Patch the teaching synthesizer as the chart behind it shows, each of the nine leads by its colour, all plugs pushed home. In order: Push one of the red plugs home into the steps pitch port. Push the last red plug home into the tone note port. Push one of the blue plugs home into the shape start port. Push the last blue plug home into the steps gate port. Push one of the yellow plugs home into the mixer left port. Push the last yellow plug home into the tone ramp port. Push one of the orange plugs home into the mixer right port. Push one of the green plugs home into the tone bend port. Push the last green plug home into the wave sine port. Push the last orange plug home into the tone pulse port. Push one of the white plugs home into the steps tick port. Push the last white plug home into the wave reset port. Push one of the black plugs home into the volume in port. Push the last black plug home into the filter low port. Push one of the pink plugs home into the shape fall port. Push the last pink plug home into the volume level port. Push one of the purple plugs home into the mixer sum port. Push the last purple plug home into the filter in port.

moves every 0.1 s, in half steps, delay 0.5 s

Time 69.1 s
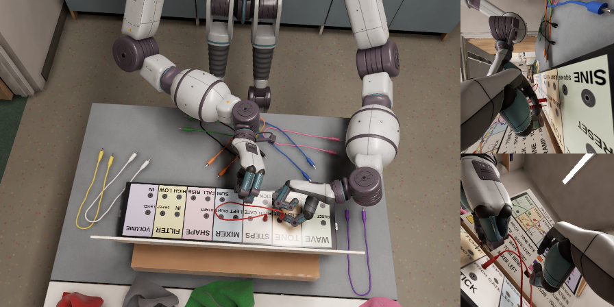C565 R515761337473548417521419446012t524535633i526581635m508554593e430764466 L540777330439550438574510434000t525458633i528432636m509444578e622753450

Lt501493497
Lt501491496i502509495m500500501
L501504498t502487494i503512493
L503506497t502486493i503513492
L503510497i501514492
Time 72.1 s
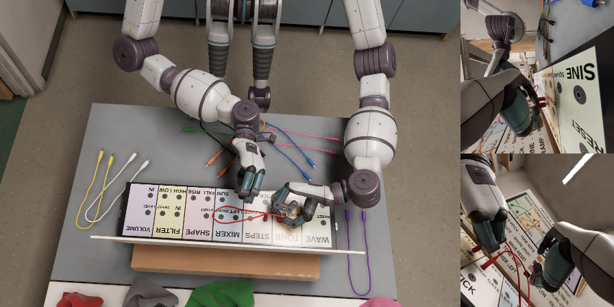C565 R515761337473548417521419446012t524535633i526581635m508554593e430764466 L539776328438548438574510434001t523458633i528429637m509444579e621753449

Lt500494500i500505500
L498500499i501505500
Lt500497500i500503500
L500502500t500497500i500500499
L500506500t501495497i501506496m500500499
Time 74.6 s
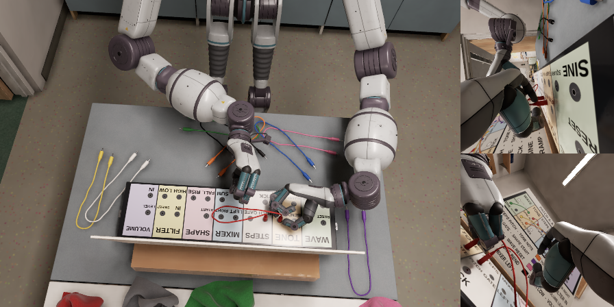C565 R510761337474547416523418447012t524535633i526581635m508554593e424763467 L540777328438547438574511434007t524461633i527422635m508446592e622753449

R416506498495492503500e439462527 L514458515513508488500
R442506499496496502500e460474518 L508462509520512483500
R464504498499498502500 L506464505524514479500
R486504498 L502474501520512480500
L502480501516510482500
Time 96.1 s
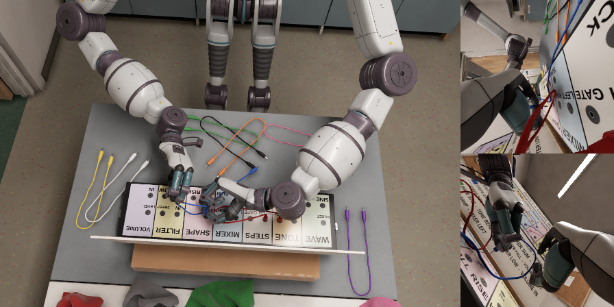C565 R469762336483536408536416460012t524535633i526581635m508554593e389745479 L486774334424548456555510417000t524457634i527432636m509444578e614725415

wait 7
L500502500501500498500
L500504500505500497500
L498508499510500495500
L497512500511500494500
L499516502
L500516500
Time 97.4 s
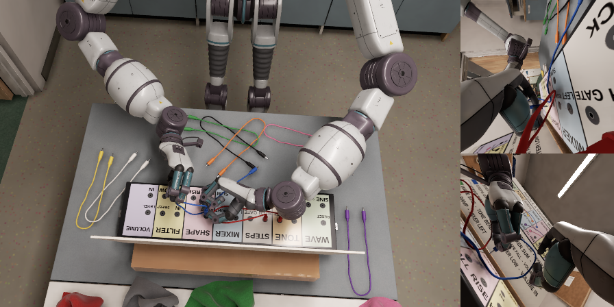C565 R469762336483536408536416460012t524535633i526581635m508554593e389745479 L486774334425548456555510417000t524457634i527432636m509444578e614725415

R500500500 L500516500501500498500
L500512500
hold
hold
L500502500t501493497i501507497
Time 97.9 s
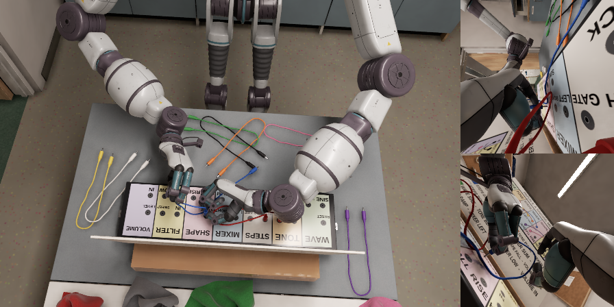C565 R469762336483536408535416460012t524535633i526581635m508554593e389745479 L486777334426554459555513418000t524457634i527432636m509444578e612724413

Lt501492496i501508496
Lt502490495i502509495m500500501
L501504498t502486494i503513493
L503506500t502485493i503514492
L503510500t502485492
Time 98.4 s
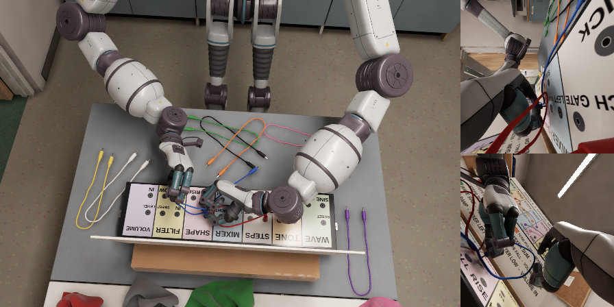C565 R469762336483536408536416460012t524535633i526581635m508554593e389745479 L486779334427555459555513418000t524457634i527432636m509444578e611725414

L501510498i499515491
L498508499t504485493m500500499
hold
hold
hold
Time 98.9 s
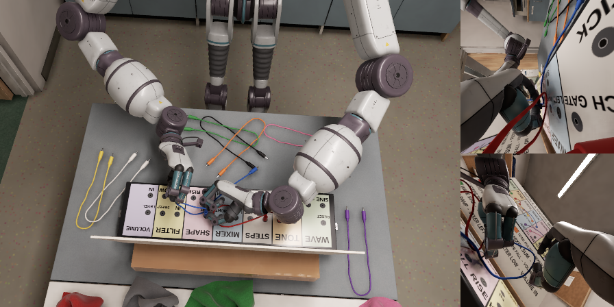C565 R469762336483536408536416460012t524535633i526581635m508554593e389745479 L487779334427555459555513418000t522456634i529432637m509444579e611725414

L500504500
L500506500
L500510500
L498512499
L498512499
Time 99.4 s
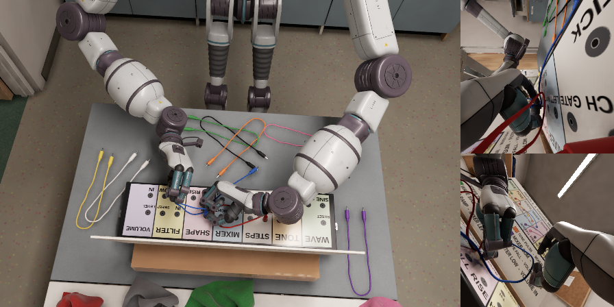C565 R469762336483536408536416460012t524535633i526581635m508554593e389745479 L486780334427555459555513418000t522456634i530432637m509444578e610725414

hold
hold
L500506500i501516490
L498502499t504489495i500512492m500501503
L497494497t504497498i500502496m500501507
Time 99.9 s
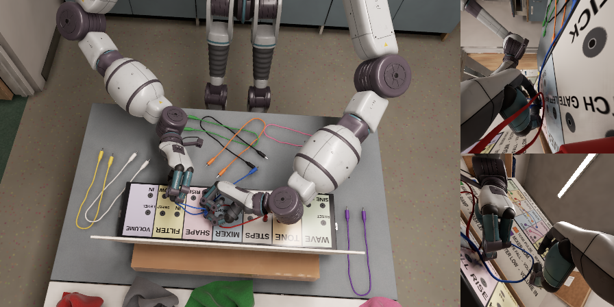C565 R469762336483536408536416460012t524535633i526581635m508554593e389745479 L487781334427554459555513418000t521455633i530432637m509444578e610726414

L494484498t503503500i499494498m500503510e502488491
L493474496t502504500i499492499m500501510
L494472495i498492500m500499508
L497484497i499497500
hold
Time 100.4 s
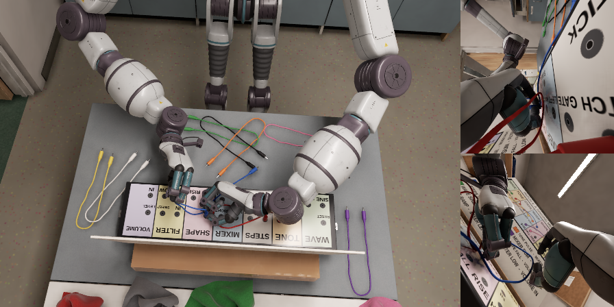C565 R469762336483536409536416460012t524535633i526581635m508554593e389745479 L487781334427555459555513418000t521456633i527432637m509445580e610726414

Li500501500
Lt500499500
Lt500499500
hold
hold
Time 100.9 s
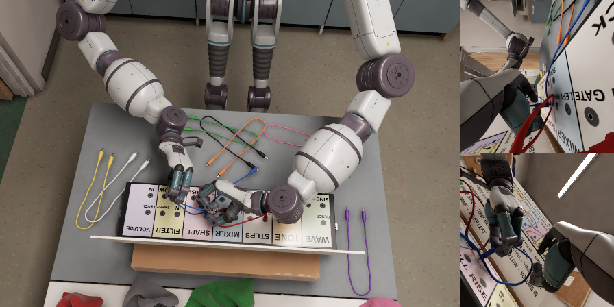C565 R469762336483536408536416460012t524535633i526581635m508554593e389745479 L485776333427555459555513418005t524460633i526423635m509445593e611723412

Lt500497500i500503500
L498502499t500495500i500505500
hold
Lt500496500i500505500
Lt500502500i500505500
L500504500i500505500
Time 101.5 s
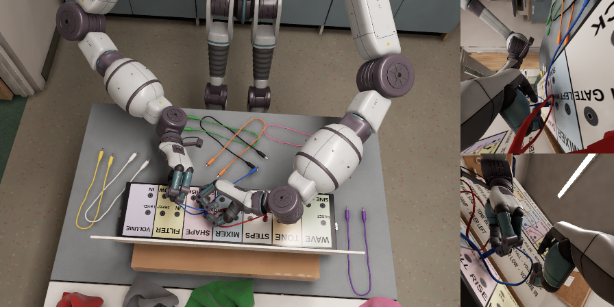C565 R469762336483536408536416460012t524535633i526581635m508554593e389745479 L485776333427554459555513418004t524459633i526424635m509445593e611723412

L500512497t501493497i501506497m500500498
L500518497t502484493i502511493m500501496
L500524497t504478488i504517488
L500528494t504479488i504519488m500500496
L501526496m500500496
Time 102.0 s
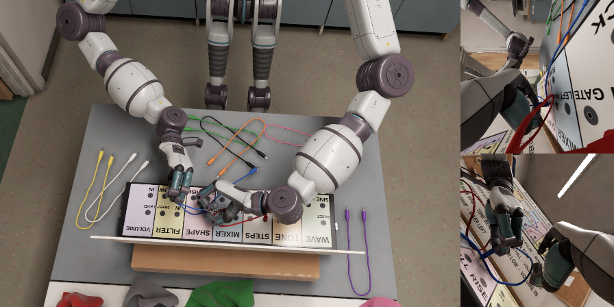C565 R469762336483536408536416460012t524535633i526581635m508554593e389745479 L485776333427554459555513418000t524457634i527431636m509445593e610723412

Lm500500496
Lm500500496
Lm500500496
L501516496t505481490i504518490
L500510497t504487493i502512493m500500501
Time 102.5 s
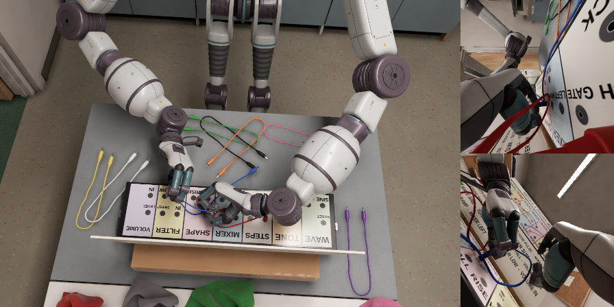C565 R469762336483536408536416460012t524535633i526581635m508554593e389745479 L485778333426554460555514418000t522452632i528432634m509446587e608725413

L498502499500500500500t503499499i500500499m500500507
L498500499t502507501i499492501m500500508
L500500500t502509501i499491501
L505492504t501509502i498491502m499500503
L513484509t500504501i499496501m499500504e521488503
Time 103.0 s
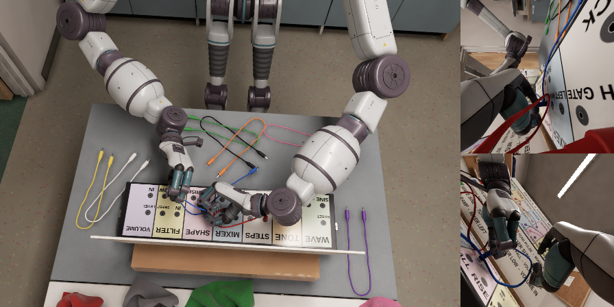C565 R469762336483536408536416460012t524535633i526581635m508554593e389745479 L485778333427555460555514418000t522452632i528432634m509446582e608725413

L519472512i500500501e531482504
L525464514t500499500i500501500m500500501e539480505
L529454515
L532446515
L523454513
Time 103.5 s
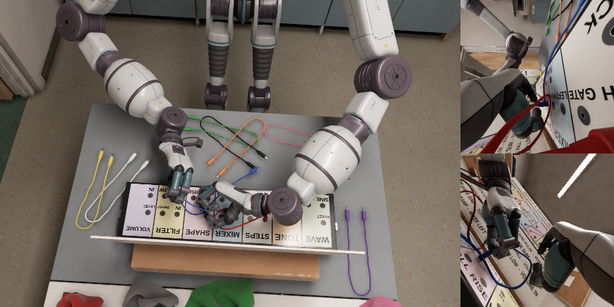C565 R469762336483536408536416460012t524535633i526581635m508554593e389745479 L486777333427555460556514418008t524462633i526421635m508446592e611724413

L515472510
L506490505
hold
hold
hold
